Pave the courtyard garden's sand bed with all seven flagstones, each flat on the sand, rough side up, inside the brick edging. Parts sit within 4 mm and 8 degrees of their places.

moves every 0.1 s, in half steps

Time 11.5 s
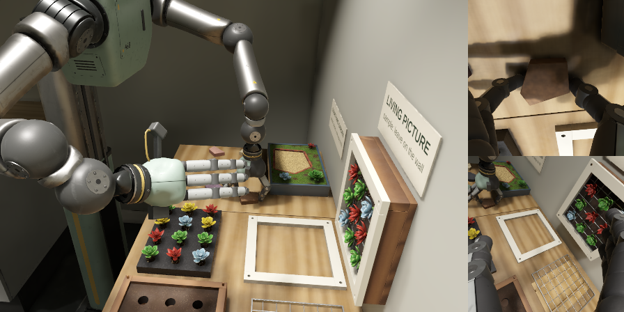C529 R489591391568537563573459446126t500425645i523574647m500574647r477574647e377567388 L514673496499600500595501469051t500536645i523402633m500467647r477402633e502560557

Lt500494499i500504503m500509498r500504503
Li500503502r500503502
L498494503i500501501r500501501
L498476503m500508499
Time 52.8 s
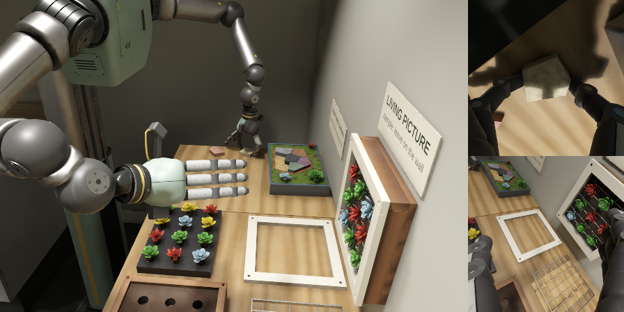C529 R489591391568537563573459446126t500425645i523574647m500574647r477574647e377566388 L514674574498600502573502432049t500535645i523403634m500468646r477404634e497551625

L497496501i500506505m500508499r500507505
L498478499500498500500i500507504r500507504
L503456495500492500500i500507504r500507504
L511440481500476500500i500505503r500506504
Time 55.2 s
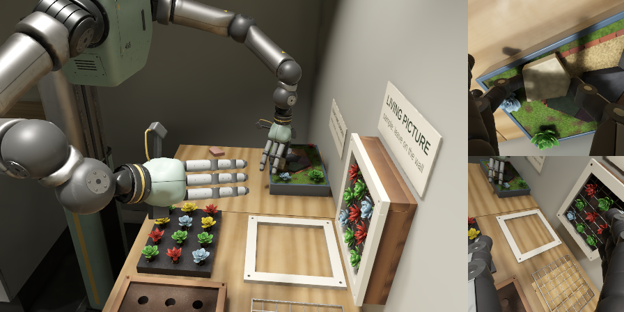C529 R489591391568537563573459446126t500425645i523574647m500574647r477574647e377567388 L540659528498600498554502584049t500535645i523416642m500468646r477415642e507557587

L499516502502500501500
L498518503
L498512503
L498508503
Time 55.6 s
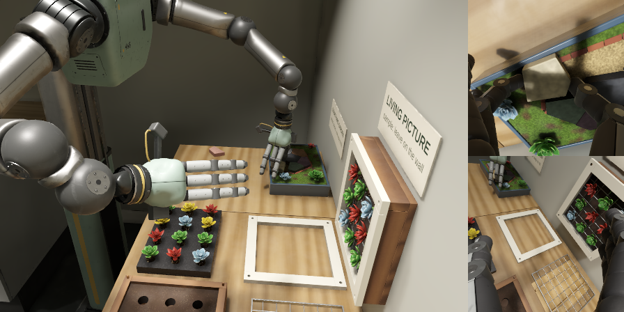C529 R489591391568537563573459446126t500425645i523574647m500574647r477574647e377567388 L540662528497600499554502584049t500535645i523416642m500468646r477415642e506559586

L497506501
hold
hold
L499500502t500496499m500506499r500501500
L499502502t500499500m500502500r500501500
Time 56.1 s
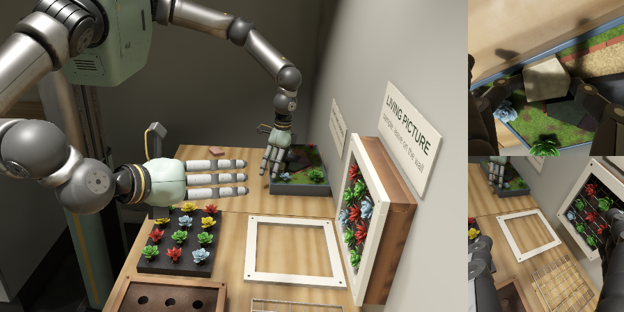C529 R489591391568537563573459446126t500425645i523574647m500574647r477574647e377567388 L540663528498600499554502584049t500535645i523416642m500468646r477416642e506560585

L496500500505500496500t500501500m500499500r500499500
L494496499512500491500r500499500
L486492501520500486500t500501500m500499500
L480490507521500484500t500501500
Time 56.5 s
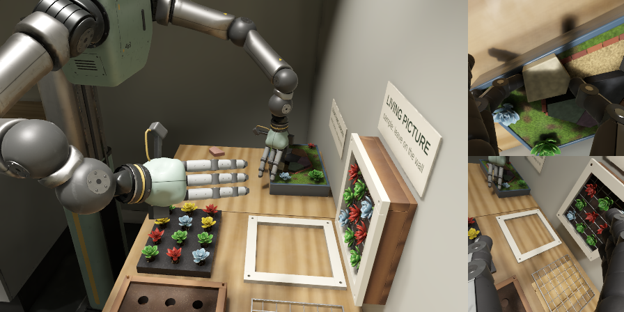C529 R489591391568537563573459446126t500425645i523574647m500574647r477574647e377567388 L539662528505599509553490584052t500537645i523416642m500467646r477415642e507559582

L491492511513500489500t500503500m500497500
L506496517t500503500m500496500
L511498520t500502500m500497500
L512500519
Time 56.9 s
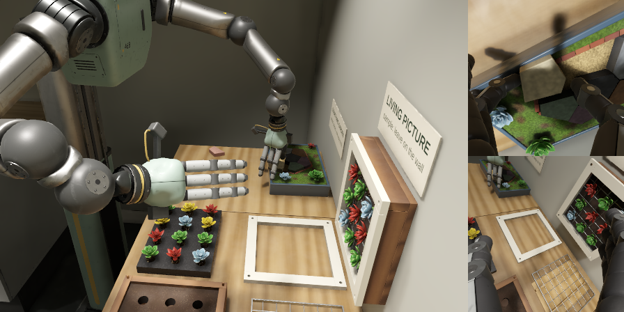C529 R489591391568537563573459446126t500425645i523574647m500574647r477574647e377567388 L540662531508599513553485583059t500539645i523416642m500463647r477415642e507558581

L511500516
L511498513
L509498512m500501500
L509498512r500502501
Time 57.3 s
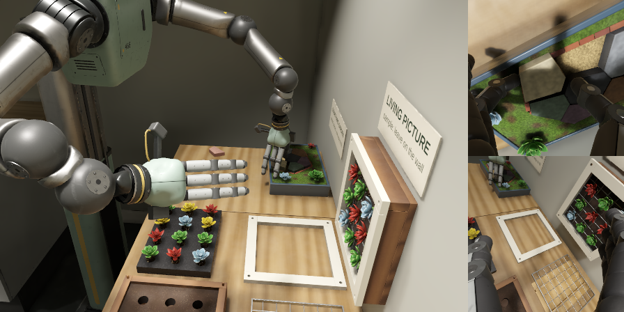C529 R489591391568537563573459446126t500425645i523574647m500574647r477574647e377567388 L542662533508599513553485583059t500539645i523416642m500463647r477414642e507558582

L507500511
L504500509
Lm500501500r500501500
L500498504
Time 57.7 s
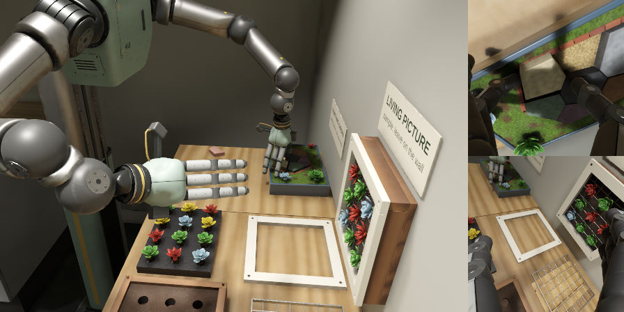C529 R489591391568537563573458446126t500425645i523574647m500574647r477574647e377567388 L543662534508599513553485583058t500539645i523416642m500463647r477415642e507558583

hold
hold
L487498502501502498500r500502501
L478498501e502494501
L476498505501502498500r500502501
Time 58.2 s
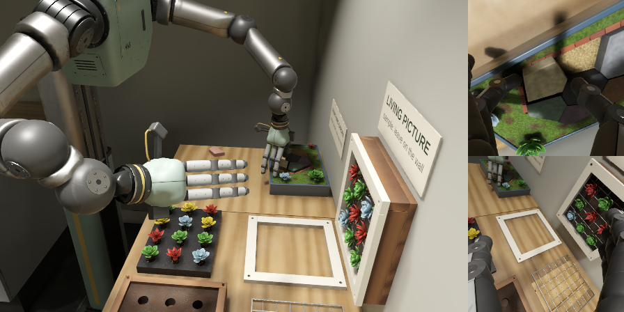C529 R489591391568537563573459446126t500425645i523574647m500574647r477574647e377567388 L541662534509599513554484583058t500539645i523416642m500463647r477416642e507557584

L478498510r500502501
L484500516
L488500521
L493500524r500501501
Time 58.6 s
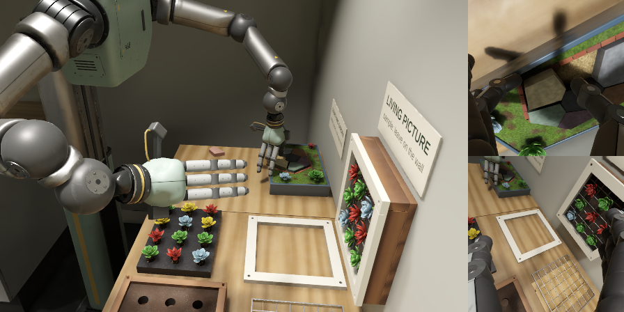C529 R489591391568537563573459446126t500425645i523574647m500574647r477574647e377567388 L538662537509599513554484583058t500539645i523416642m500463647r477417642e507557588

L498498522
L500498523r500500501
L501500522r500500501
L499500521r500499500
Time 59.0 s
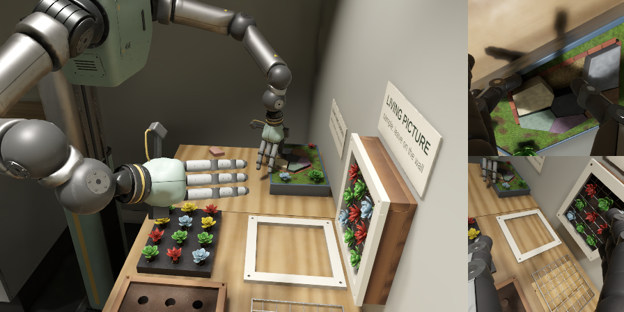C529 R489591391568537563573459446126t500425645i523574647m500574647r477574647e377567388 L538662541509599513554484583058t500539645i523416642m500463647r477415642e507557592

L499500521r500502501
L499498521r500504502
L501498522
L502500524r500502500
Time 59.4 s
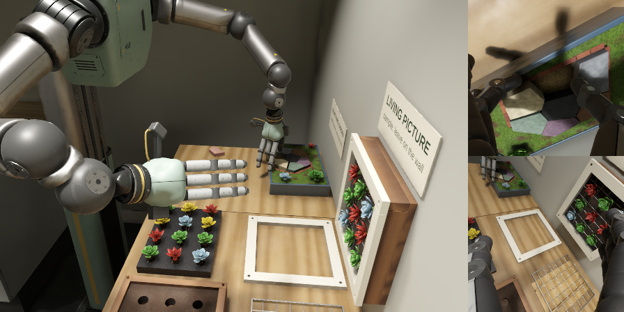C529 R489591391568537563573459446126t500425645i523574647m500574647r477574647e377567388 L539661545509599513554484583058t500539645i523416642m500463647r477416643e506556595

L502500524r500501500
L503500523r500500499
L507500520
L509498508
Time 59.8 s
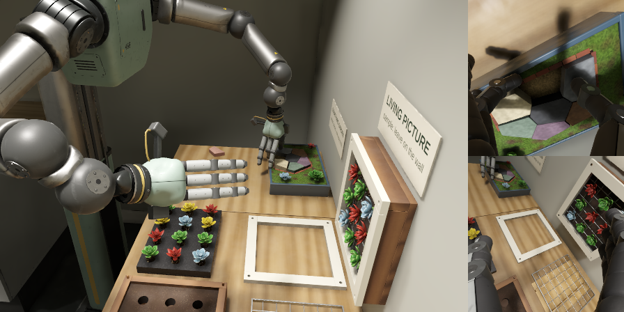C529 R489591391568537563573459446126t500425645i523574647m500574647r477574647e377567388 L540662549509599513554484583058t500539645i523416642m500463647r477415642e506556599

L510498494r500502501
L509498489r500500501
L507500492
L506498494r500500501
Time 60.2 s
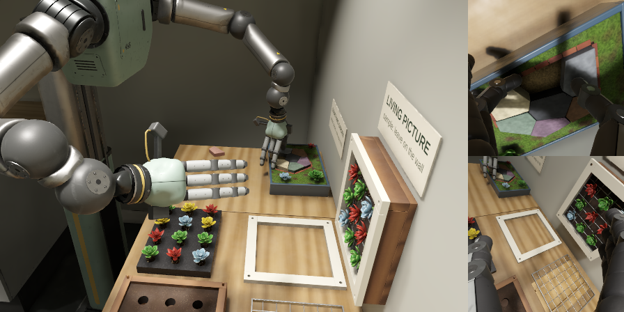C529 R489591391568537563573459446126t500425645i523574647m500574647r477574647e377567388 L542662548509599514554484582058t500539645i523416642m500464647r477415642e506556596

L505498496r500501500
Lr500500499
Lr500499499
L499500502r500499500
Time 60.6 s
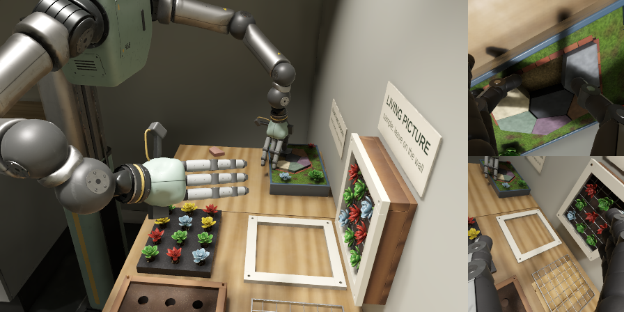C529 R489591391568537563573459446126t500425645i523574647m500574647r477574647e377567388 L543661547509599514554484582058t500539645i523416642m500464647r477414641e506556595

hold
Lr500501501
L496496502r500501500
L494490506r500500499
L496482507i500499499r500499499
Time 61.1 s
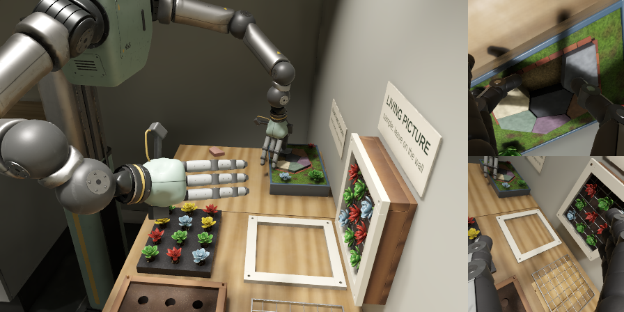C529 R489591391568537563573459446126t500425645i523574647m500574647r477574647e377567388 L542660547509599514554484582058t500539645i523416642m500464646r477415642e506556596

L493476508i500491494m500499500r500491494
L474478513497502501500i500488492r500489493
L455482522496508500500t500498500i500484489m500502500r500485489
L428490536492514490500t500499500m500501500
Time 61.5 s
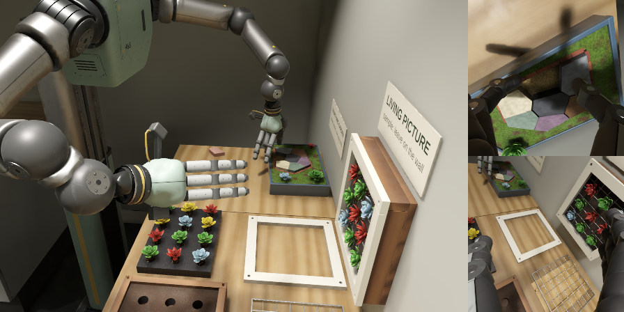C529 R489591391568537563573459446126t500425645i523574647m500574647r477574647e377567388 L536656550511599511557485581057t500539645i523401632m500464647r477402633e505553602

L408494546488516481500t500496500i500495497m500506500r500495496e466494605
L392498553484518468500t500499500i500498498m500501500r500497498e449500618
L390498549483520458500
L386500549489520468500t500496499i500500499m500505499r500501501
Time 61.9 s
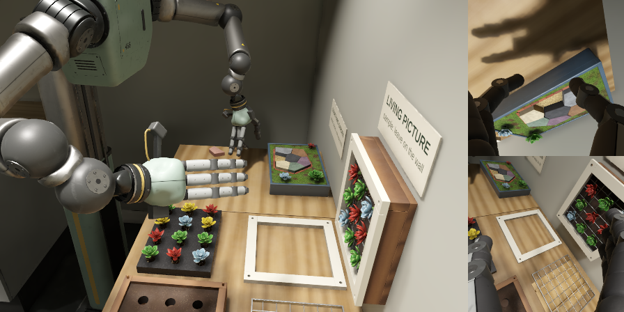C529 R489591391568537563573458446126t500425645i523574647m500574647r477574647e377567388 L514656561535594498563478574053t500537645i523401632m500466647r477397629e495554627

L386500549495520488500t500499500i500497497m500501500r500500499
L395506545502520520500m500501500r500500499e459490557
L405514544507520548500t500499500i500496496m500498500r500499499e485476526
L417524542508518558500m500499500e496482511
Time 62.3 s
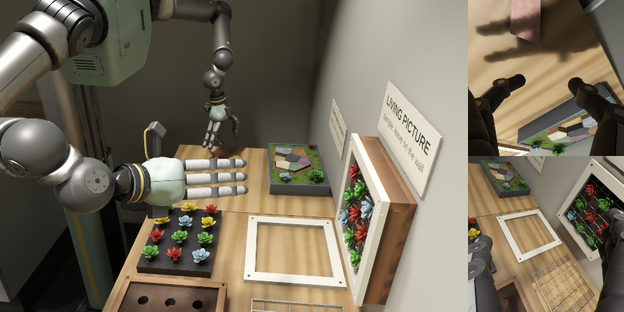C529 R489591391568537563573459446126t500425645i523574647m500574647r477574647e378566388 L492658570517598495576490564050t500536645i523402633m500468646r477397629e485553640

L426536540506514552500t500499500
L446540529503510534500
L469538517500506516500
L486526508i500496496
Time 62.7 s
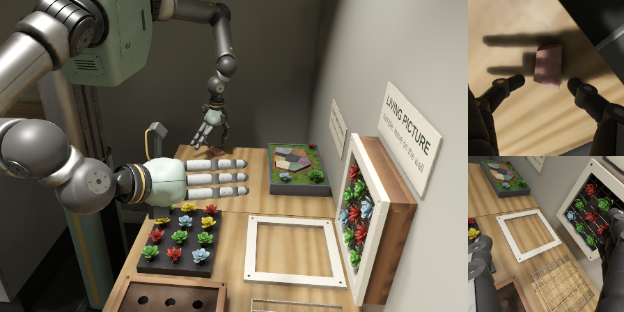C529 R489591391568537563573458446126t500425645i523574647m500574647r477574647e378566388 L482666575495600496581506558050t500535645i523402633m500467646r477398629e484555641

L495510504
hold
hold
L499510502502502501500i500496496
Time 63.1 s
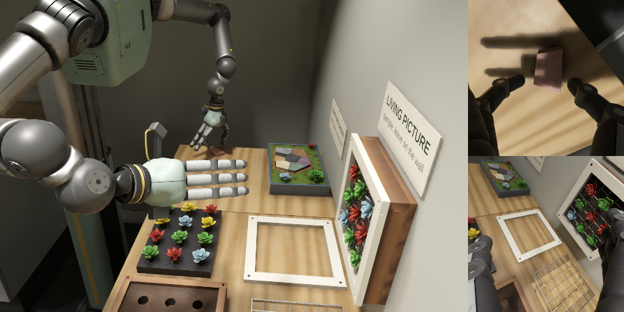C529 R489591391568537563573459446126t500425645i523574647m500574647r477574647e378566388 L482667575495600496581506558050t500535645i523402634m500467646r477398629e483555641

L499520502t500499500i500495495m500501500
L499524502m500502500
L501522503t500496500i500497497m500506499r500503503
L498518503t500498500i500495496m500502500r500499500
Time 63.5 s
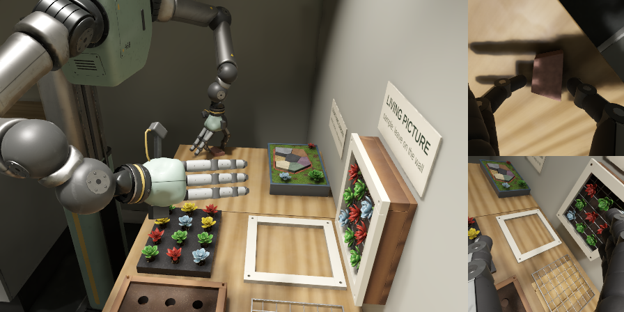C529 R489591391568537563573459446126t500425645i523574647m500574647r477574647e378566388 L482672575495600497581506558045t500533645i523403634m500471646r477398630e484558640

L498514503t500495500m500504500
L499508502m500504501r500499499
L499504502t500496500
Lt500496500m500504500
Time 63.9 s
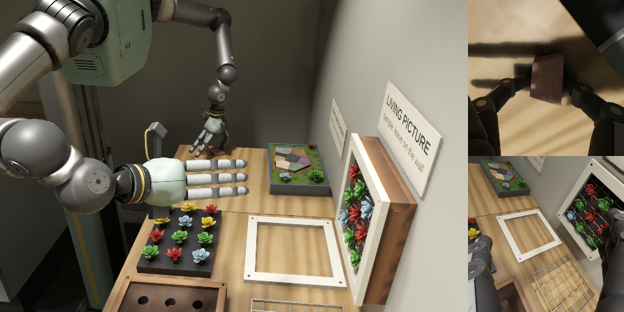C529 R489591391568537563573459446126t500425645i523574647m500574647r477574647e378566388 L482674575495600497581506558038t500530645i523399630m500474647r477399630e484559639

Lt500496500m500504500
Lt500496500
Lt500499500m500504499r500499499
Lt500496499i500502502m500508498r500502501
Li500505504r500504504
L499496502t500495499i500506505m500509498r500505504
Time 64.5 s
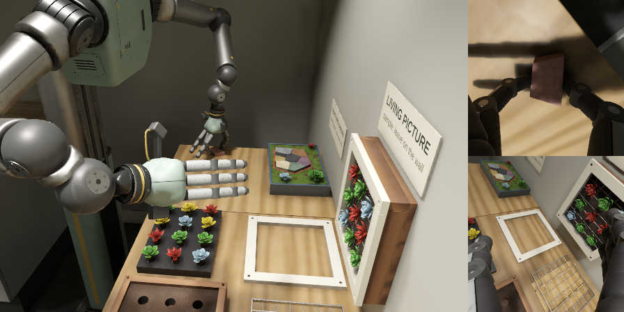C529 R489591391568537563573459446126t500425645i523574647m500574647r477574647e378566388 L482674575495600497581506558033t500527645i523401632m500476647r477403634e484559639

L500478500501498498500i500506504m500508498r500504503
L506456497501492498500i500506504r500503503
L522444490500472500500i500506504r500504503
L538442483498452499500i500507504r500503502
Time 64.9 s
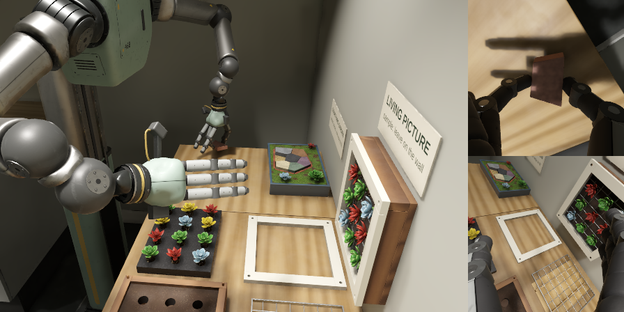C529 R489591391568537563573458446126t500425645i523574647m500574647r477574647e378566388 L485664573496600497572505569033t500528645i523409638m500477647r477408638e484556640

L548452477498440499500e518476485
L552466475500436500500t500494499i500506503r500498499
L557476473500434500500
L557484473500432500500
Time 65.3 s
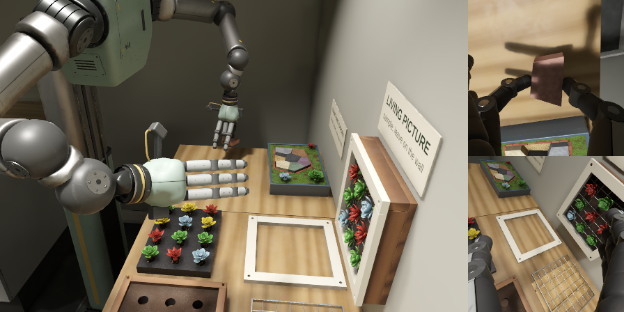C529 R489591391568537563573459446126t500425645i523574647m500574647r477574647e378566388 L498658567498600495532505595033t500527645i523416641m500477647r477409638e488552637

L555490474500430500500
L555494474498430499500
L555496474498432499500
L555498474498432499500e523502465
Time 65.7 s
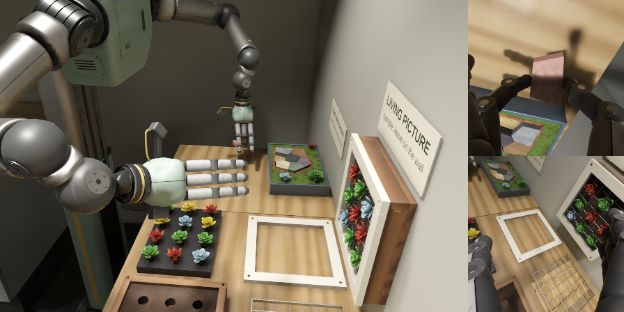C529 R489591391568537563573458446126t500425645i523574647m500574647r477574647e378566388 L510657561501600495481505598033t500527645i523416642m500477647r477408638e492554631

L555498474501430498500
L556498475501432498500
L555500474498432499500
L555500474498432499500
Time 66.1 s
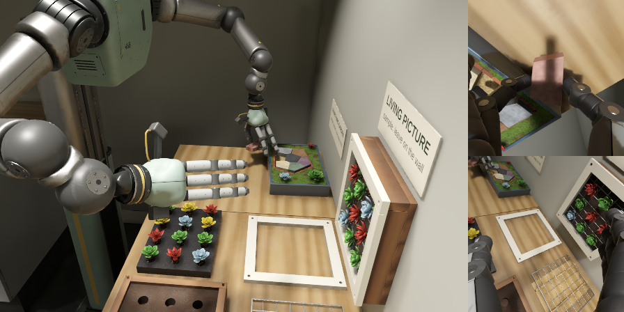C529 R489591391568537563573459446126t500425645i523574647m500574647r477574647e377566388 L522657555503600496435505576033t500527645i523416642m500477647r477408638e497556623

L555500474498432499500
L554500476501434498500
L548502477501440498500
L543502479500446500500e516508454
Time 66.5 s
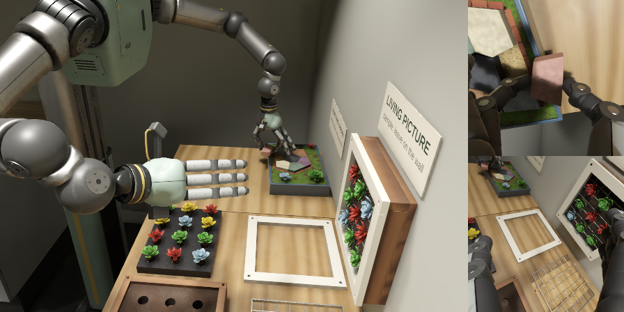C529 R489591391568537563573459446126t500425645i523574647m500574647r477574647e377566388 L534658549504600499407505538033t500527645i523416642m500477647r477408638e501559613

L532504484498458499500e511504465
L521506492499472497500
L510504499501486498500
hold
